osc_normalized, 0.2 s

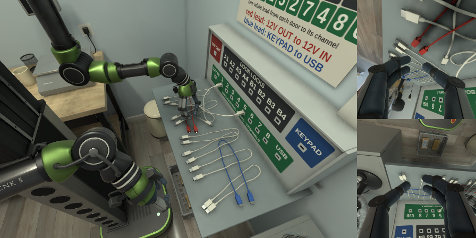R 249 -261 166, 36 8 -93, -21 98 0, 23, tips 0 -21 146, 12 20 147, -12 20 147. L 449 42 86, -3 -55 -84, 90 35 -26, 23, tips 0 21 145, 12 -20 147, -12 -20 147. Base. Camera 267 -428 657, 16 62 -76, 95 -31 -5

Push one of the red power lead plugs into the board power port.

[0.000, 0.000, 0.000, 0.000, 0.000, 0.000, 0.63, 0.000, 0.000, 0.000, 0.000, 0.000, 0.000, 0.000, 0.000, 0.000, 0.027, -0.068, -0.065, 0.271, -0.169, -0.431, 0.64, 0.000, 0.000, 0.000, 0.000, 0.000, 0.000, 0.000, 0.000, 0.000, 0.000, 0.000, 0.000]
